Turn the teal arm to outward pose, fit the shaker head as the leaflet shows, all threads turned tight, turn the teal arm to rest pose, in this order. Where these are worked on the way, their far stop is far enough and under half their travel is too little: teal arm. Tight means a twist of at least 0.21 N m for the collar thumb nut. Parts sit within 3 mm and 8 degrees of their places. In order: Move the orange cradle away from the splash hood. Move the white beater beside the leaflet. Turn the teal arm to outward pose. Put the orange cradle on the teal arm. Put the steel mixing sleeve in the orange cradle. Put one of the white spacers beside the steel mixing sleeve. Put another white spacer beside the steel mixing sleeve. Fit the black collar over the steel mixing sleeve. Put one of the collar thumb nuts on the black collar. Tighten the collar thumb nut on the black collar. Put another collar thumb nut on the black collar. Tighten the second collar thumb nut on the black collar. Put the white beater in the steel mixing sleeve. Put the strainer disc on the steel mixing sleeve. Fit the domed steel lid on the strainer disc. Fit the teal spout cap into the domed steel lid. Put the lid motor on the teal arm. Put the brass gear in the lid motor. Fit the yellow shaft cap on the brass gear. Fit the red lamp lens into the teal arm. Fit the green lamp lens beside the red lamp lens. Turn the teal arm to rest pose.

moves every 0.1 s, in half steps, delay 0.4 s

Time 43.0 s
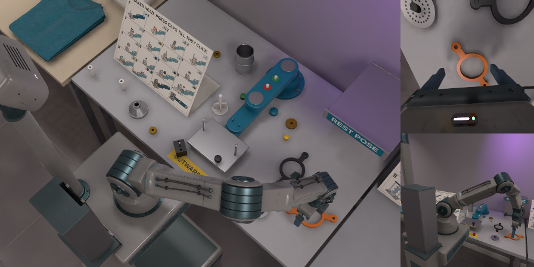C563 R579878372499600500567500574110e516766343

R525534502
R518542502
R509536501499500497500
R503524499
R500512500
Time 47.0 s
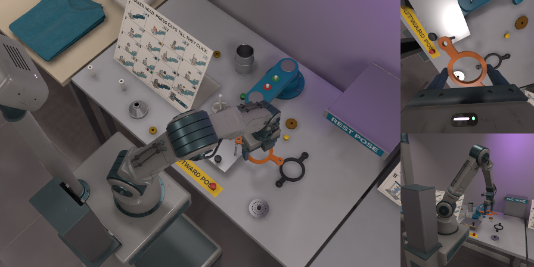C563 R535845415501600500589499547092e487728369

R454526542502510501500
R472540525502506501500
R488540511
R497532505
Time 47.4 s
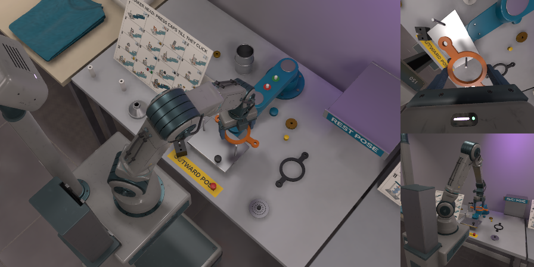C563 R520840428500600500593500536092e477723378

R499516502
R500504500
hold
hold
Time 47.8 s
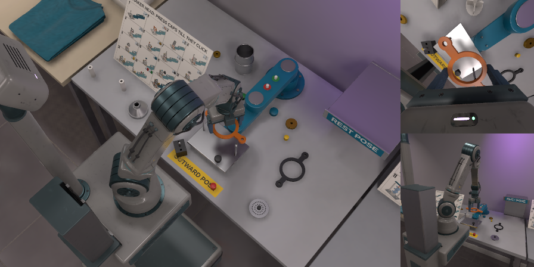C563 R510847436500600500595500530092e481724384

hold
R498500499
R494502498
R489504498
R488504500
R488504500
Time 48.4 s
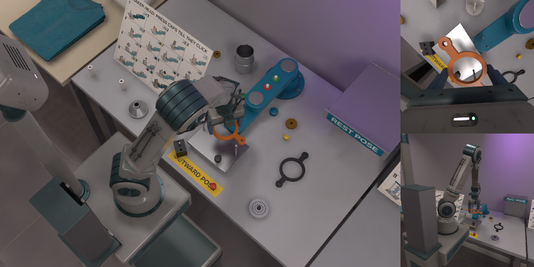C563 R510849436500600500595500530092e482725384

R491504499
R491504499
R494504498
R498504499
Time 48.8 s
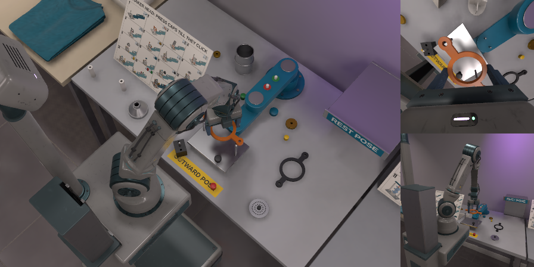C563 R508850436500600500595500530092e482725385

R500506500
R500508500
R498508499
R500508500
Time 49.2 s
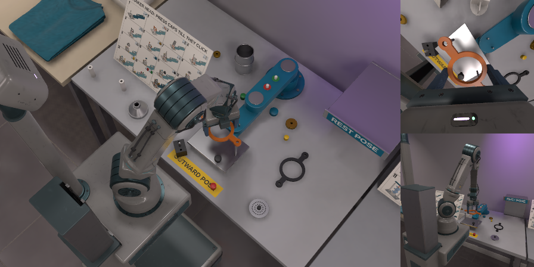C563 R507851436500600500595500530092e481725385

R500512500
R500500500
hold
hold
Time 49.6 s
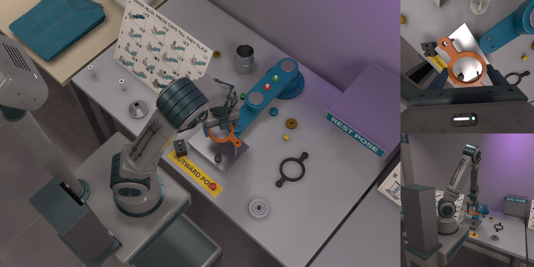C563 R507853436500600500595500530092e483725386

hold
hold
hold
hold
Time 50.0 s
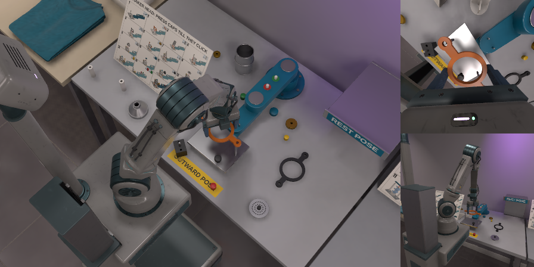C563 R507853436500600500595500530092e483726386

R500500500
R500502500
R500504500
R500506500
hold
hold
R500504500
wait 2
R501504498
R499504497
R498504499
hold
R497506501
hold
R499504502
hold
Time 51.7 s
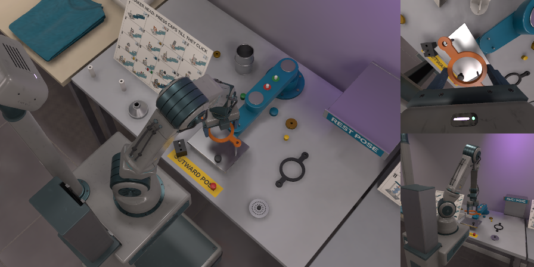C563 R507853436500600500595500530092e483725386

R501504503
hold
R503504502
R504506498
hold
R503504495
R503504492
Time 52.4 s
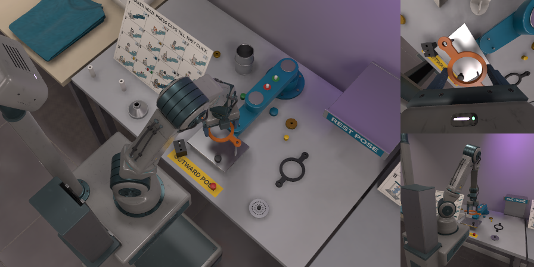C563 R507853436500600500595500530092e483726386

R498504492
hold
R495504497
R494504501
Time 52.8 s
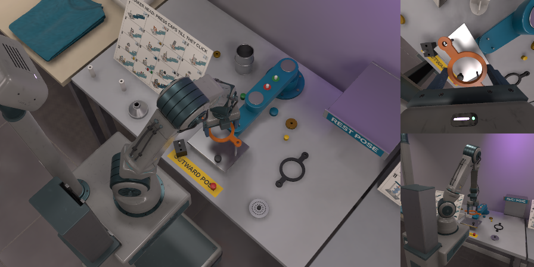C563 R507853436500600500595500530092e483726386

R493506503
R493504503
R495504504
R498504506
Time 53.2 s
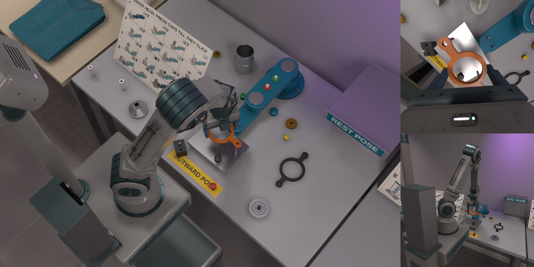C563 R507853435500600500595500530092e482725386

hold
R502502501
R501502498500502500500
hold
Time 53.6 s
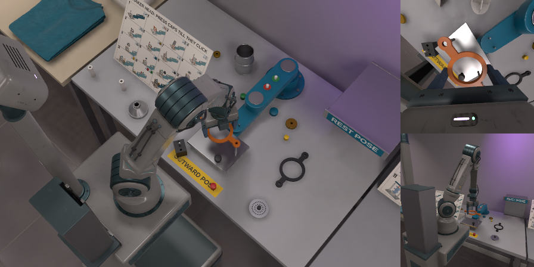C563 R506853436500600500595500530092e482725386

R500504500
R498508499
R498510499
R500508500500500500500
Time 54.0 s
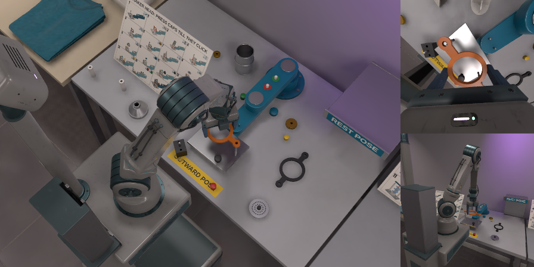C563 R506854436500600500596500529092e483726387

R500508500
R500508500
R500510500500498500500
R500510500
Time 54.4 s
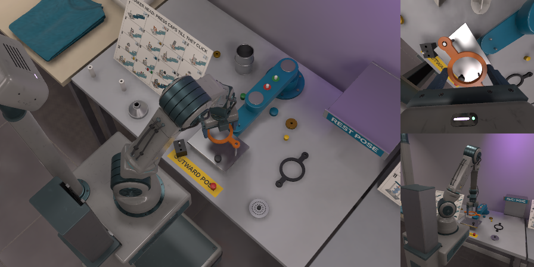C563 R506856436500600500596500529092e484726387

R500510500
R500508500
R500506500
R500508500
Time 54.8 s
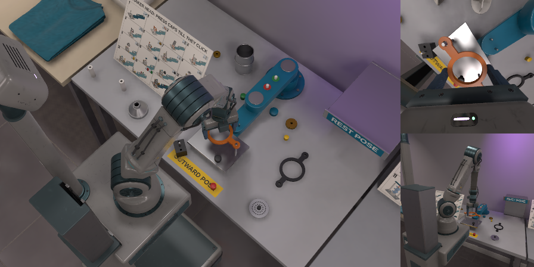C563 R506857436500600500595500530092e485727388

R500510500
R500510500
R498508499
R498508499
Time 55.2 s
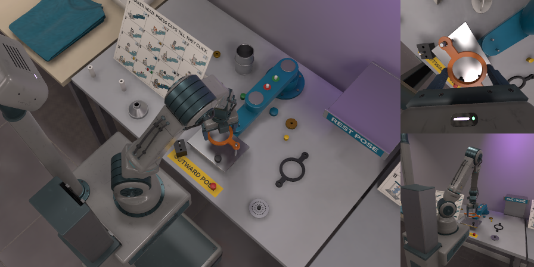C563 R506859436500600500595500530092e487728389

R500508500
R500508500
R500508500
R500510500
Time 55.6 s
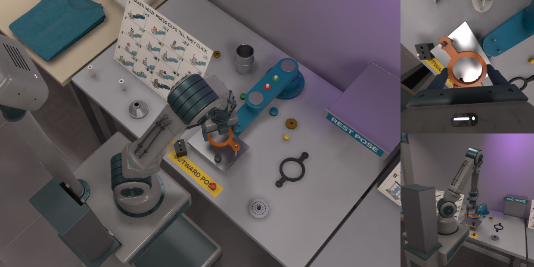C563 R506861436500600500595500530092e488729391

R500510500
R500508500
R500508500
R500508500
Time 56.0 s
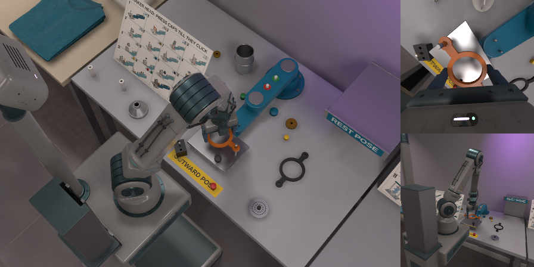C563 R506863436500600500595500530092e490730392

R500508500
R500510500
R501510498
R500508500
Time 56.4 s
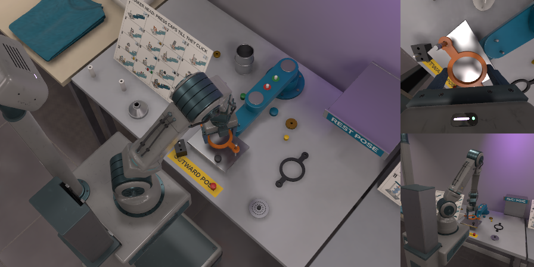C563 R506866436500600500595500530092e491731393

R500508500
R500508500
R500508500
R500508500
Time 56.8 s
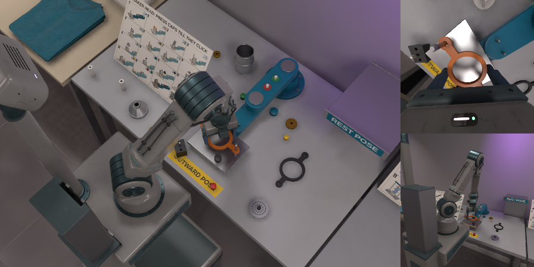C563 R506868436500600500595500530092e492732395

R500510500
R500510500
R500508500
R500508500
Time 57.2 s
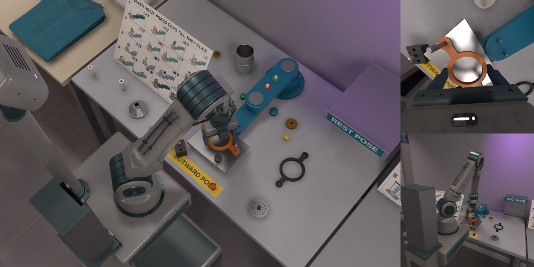C563 R506869436500600500595500530092e493733396

R500508500
hold
hold
hold
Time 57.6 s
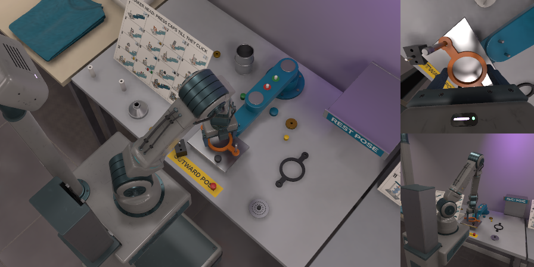C563 R506872436500600500595500530092e494734398

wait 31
R500500500
R500504500
R500510500
R500512500
R500510500
R500510500
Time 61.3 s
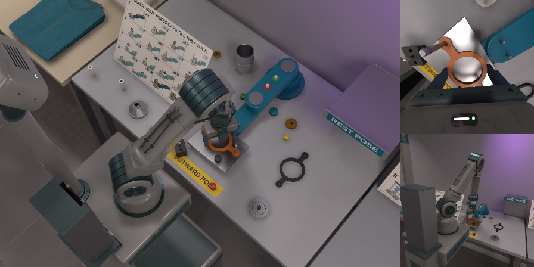C563 R506873436500600500595500530092e495735399

R498508499
hold
R500504500
R500504500498500499500
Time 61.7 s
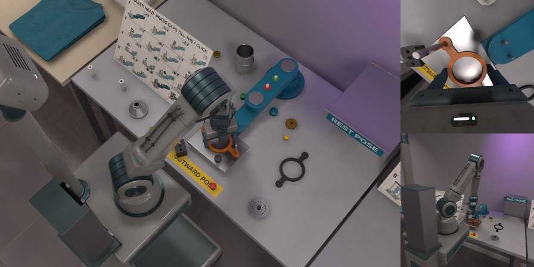C563 R506875436500600500595500530092e496736400

hold
hold
R500500500
R500500500500500500500
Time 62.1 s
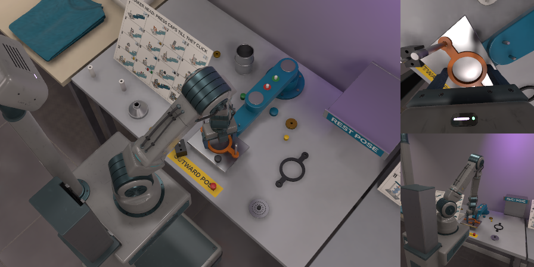C563 R506876436500600501595500530092e496737401

hold
hold
hold
hold
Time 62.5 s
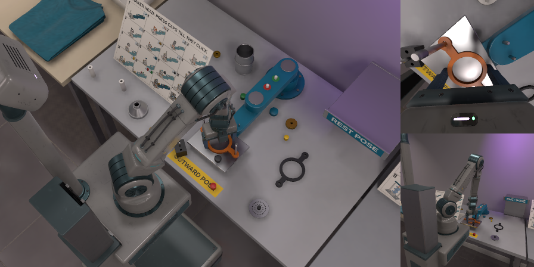C563 R506876436500600500595500530092e496737401

hold
hold
R500500500500500500513
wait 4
R500492500
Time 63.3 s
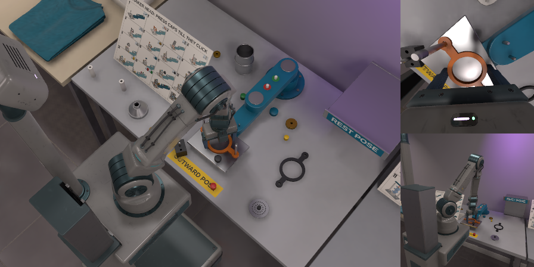C563 R506876436500600500595500530093e496737401

R501484498
R501470498
R502458501
R503438509500504500500
R506418520500506500500
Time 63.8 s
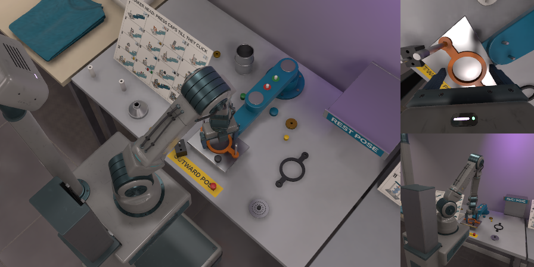C563 R506874436500600500595500530105e496736401

R512412536500510500500
R518416552500514500500
R525432571500520500500
R531448584500524500488
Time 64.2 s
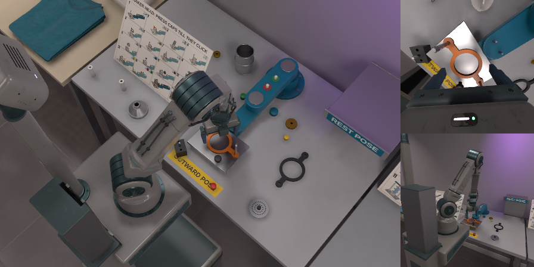C563 R506866437501600500596499529105e491731394

R535466594500526500500
R535478597500526500500
R534484598500526500500
R534486598500528500500e536540554
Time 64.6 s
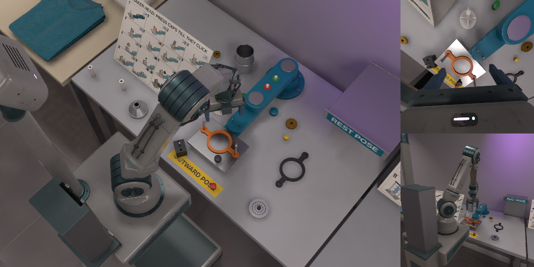C563 R510847450501600500599499517104e483727391

R536488599501528498500
R537488598501526498500
R534486598501526498500
R534486598501528498500
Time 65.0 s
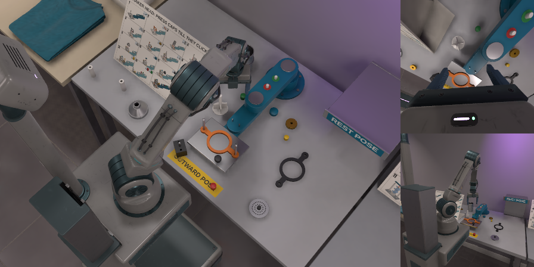C563 R517842471500600499600500497093e489732402

R536486599501528498500
R536486599500526500500
R534492596501526498500
R533502593501526498500
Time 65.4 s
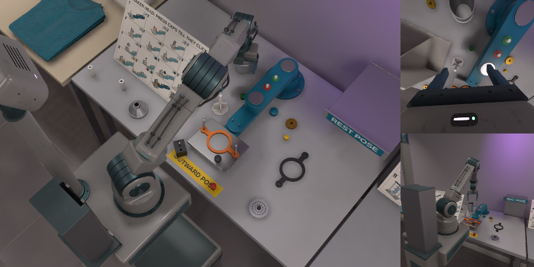C563 R524839492501600499597499476093e495742416

R529520581501522498500
R524542566501518498500
R518556542501512498500
R510560525501506498500
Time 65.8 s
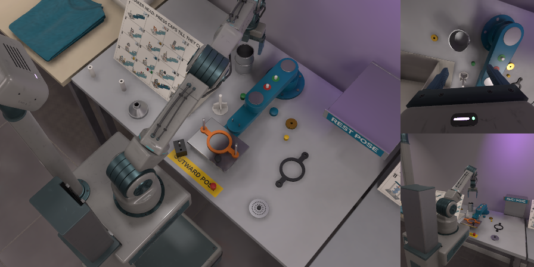C563 R531836513500600499590499457093e497756433

R505550510
R502536504
R502518501
hold
